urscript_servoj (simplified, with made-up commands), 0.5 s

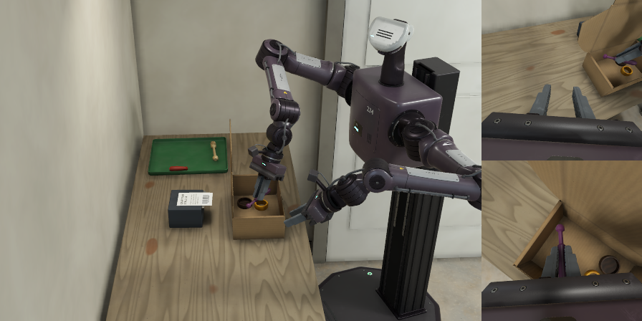R joints 113 18 -109 106 -61 -5 -25, 506 20 125, 38 17 -91, 40 -92 0, 10. L joints 69 94 -61 121 -46 15 -95, 505 284 214, 57 -51 -64, -67 -74 0, 36. Torso joints 653. Base. Camera 1085 1585 1241, -27 -82 -51, -95 32 -1
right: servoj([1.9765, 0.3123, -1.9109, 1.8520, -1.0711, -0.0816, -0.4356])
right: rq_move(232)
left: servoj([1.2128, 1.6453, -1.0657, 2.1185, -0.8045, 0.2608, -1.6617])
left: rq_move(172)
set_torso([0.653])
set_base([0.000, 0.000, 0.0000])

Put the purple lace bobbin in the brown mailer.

right: servoj([1.8745, 0.2945, -1.9795, 1.7916, -0.9892, -0.1672, -0.4977])
right: rq_move(238)
set_base([0.000, 0.000, 0.0001])
